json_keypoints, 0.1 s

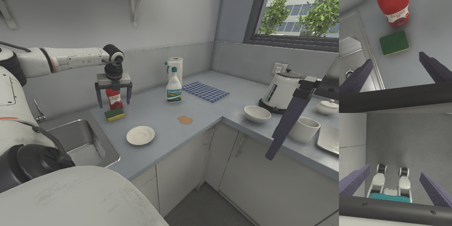R 373 7 271, 0 0 -100, 0 -100 0, 128. L 314 716 117, -3 37 -93, 97 -20 -11, 118. Camera 128 68 459, 54 64 -55, 76 -65 0
{"right": {"points": [372.6, 6.9, 391.3, 372.6, 81.1, 271.4, 372.6, -66.9, 271.2]}, "left": {"points": [318.4, 671.8, 228.9, 381.9, 701.9, 109.5, 247.1, 729.4, 125.0]}}

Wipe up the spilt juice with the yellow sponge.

{"right": {"points": [372.6, 7.1, 391.3, 372.6, 81.2, 271.3, 372.6, -66.8, 271.2]}, "left": {"points": [312.7, 709.2, 209.8, 381.6, 741.2, 93.9, 244.1, 756.1, 98.9]}}
